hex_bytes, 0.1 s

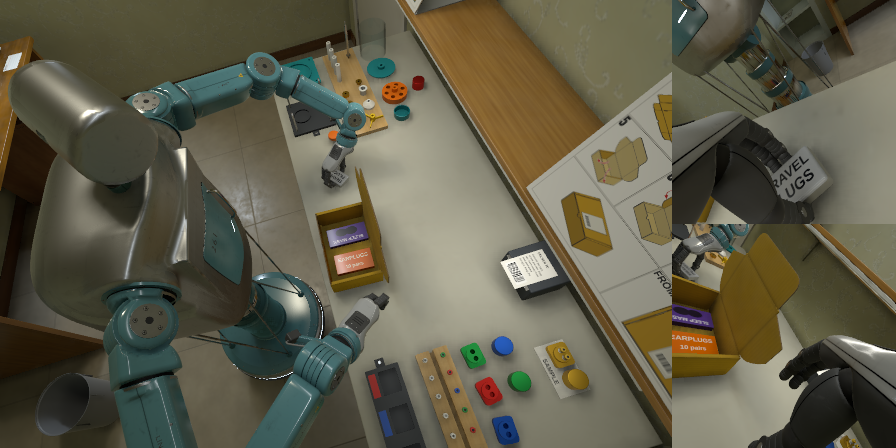R -34 791 167, 9 99 11, 61 -14 78, 72, tips 15 3 124, 21 90 126, 4 90 125. L -126 978 683, 0 100 0, 65 0 76, 43, tips 15 -16 124, 21 -74 125, 4 -74 125. Base. Camera 993, -11 88 45, 99 13 0

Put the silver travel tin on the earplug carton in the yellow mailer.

8008008008008008003F6800800800800800800800800800800800800800800800B4A800800800800800800800800800800800800
